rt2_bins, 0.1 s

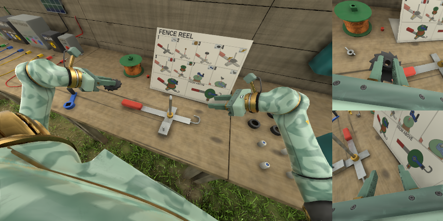R 540 -1 88, 16 80 -58, 98 -20 0, 48. L 396 442 133, 78 -18 -60, -23 -97 0, 21. Base. Camera 161 35 453, 53 28 -80, 47 -88 0

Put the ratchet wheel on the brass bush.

0 128 128 128 128 128 128 144 131 111 135 128 128 113 255 128 128 128
